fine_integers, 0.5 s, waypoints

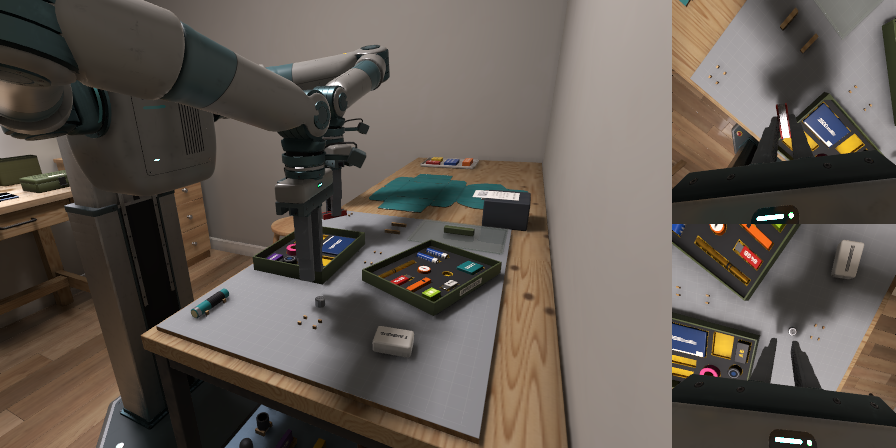R 529 -107 890, 0 0 -100, 13 -99 0, 27. L 422 190 898, 0 1 -100, 80 -59 -1, 19. Base. Camera 838 -605 1180, -43 84 -34, 89 45 -4
52869,-10668,88967,31345,2001,-16,2693,42172,19007,89831,-27965,-14091,-71,1909,0,0,0

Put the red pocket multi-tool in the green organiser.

55090,-12044,88041,31311,2385,95,2693,39286,13369,89637,-24603,-19417,-4,0,7,-7,-1
